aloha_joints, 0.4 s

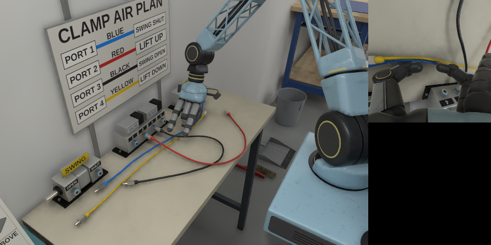R joints 48 39 34 115 -6 40 -113, 598 -112 15, -5 32 -95, -18 93 33, 29, tips 0 -27 157, 30 122 159, 0 25 160, -30 124 157. Torso joints 473. Camera 90 716 726, 44 -68 -58, -84 -54 0
[0.830, 0.686, 0.602, 2.014, -0.111, 0.691, -1.977, 0.19, 0.000, -0.027, 0.157, 0.030, 0.122, 0.159, 0.000, 0.025, 0.160, -0.030, 0.124, 0.157, 0.473]

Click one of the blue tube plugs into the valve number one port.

[0.942, 0.652, 0.594, 2.087, -0.066, 0.642, -1.978, 0.20, 0.000, -0.029, 0.159, 0.030, 0.124, 0.158, 0.000, 0.025, 0.160, -0.030, 0.124, 0.158, 0.473]
